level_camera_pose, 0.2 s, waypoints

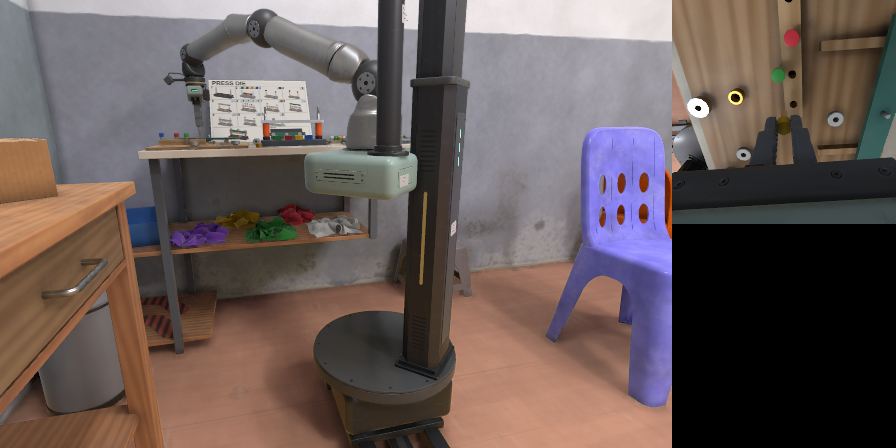R -491 -10 1384, 0 100 0, -24 0 97, 14. Base. Camera 876, 0 26 97, 100 1 0
R377498596500600500476500597014 B500500500

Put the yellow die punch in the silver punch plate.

R384492599500600500476500597000
